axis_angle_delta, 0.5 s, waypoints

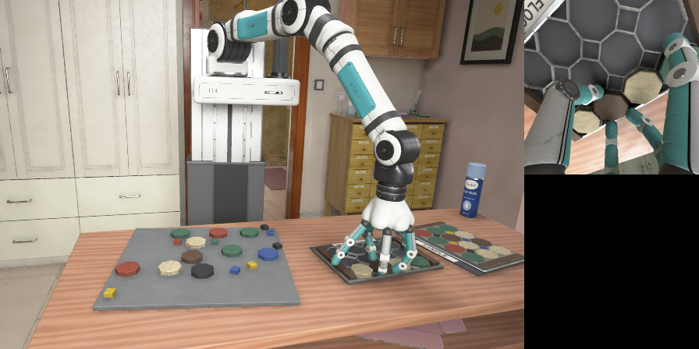R 631 314 24, 0 0 -100, 98 22 0, 44, tips 0 -31 147, 96 -31 141, 17 23 146, -18 24 146, -97 -31 141. Base. Camera 1347 -52 412, -96 13 -26, 13 99 4

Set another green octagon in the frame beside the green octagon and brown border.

position: -0.1 -0.2 1.1; rotation: -0.52 0.85 0.02 0.1; gripper: 5.0; thumb: 0.0 -0.2 -0.1; index: 0.0 0.0 0.0; middle: 0.3 0.4 0.0; ring: -0.2 0.3 0.0; little: -0.1 0.0 -0.1
base: -0.1 0.0 0.0
